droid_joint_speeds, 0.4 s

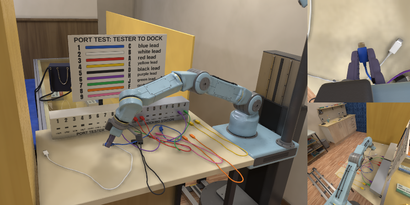R joints -8 61 4 42 -36 66 18, 826 89 54, 40 -14 -90, -33 -95 0, 16. Torso joints 429. Base. Camera 1057 973 599, -39 -84 -38, -91 41 5

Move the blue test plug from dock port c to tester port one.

[-0.21, -0.46, -0.29, 0.65, -0.01, 0.02, 0.79, 1.00, 0.000, 0.000, 0.000, 0.000]
